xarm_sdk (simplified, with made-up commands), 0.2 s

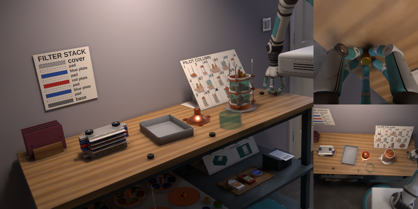R 570 -286 23, 0 0 -100, 100 1 0, 32, tips 0 -24 146, 23 -8 147, 14 19 146, -14 20 146, -23 -7 146. Base. Camera -537 1117 515, 84 -46 -28, -51 -85 -12
arm.set_servo_cartesian([569.9, -285.7, 22.8, -180.0, -0.1, 90.7])
arm.set_gripper_position(173)
arm.move_thumb(0.0, -23.9, 146.4)
arm.move_index(23.2, -7.8, 146.6)
arm.move_middle(14.3, 19.5, 146.2)
arm.move_ring(-14.1, 19.7, 146.3)
arm.move_little(-23.2, -7.2, 146.2)
base.move(0.0, 0.0, 0.0)

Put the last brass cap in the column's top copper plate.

arm.set_servo_cartesian([569.9, -285.7, 22.8, -180.0, -0.2, 90.7])
arm.set_gripper_position(132)
arm.move_thumb(0.0, -18.9, 146.4)
arm.move_index(18.2, -5.8, 146.6)
arm.move_middle(12.3, 16.5, 146.2)
arm.move_ring(-12.1, 15.7, 146.3)
arm.move_little(-19.2, -6.2, 146.2)
base.move(0.0, 0.1, 0.0)
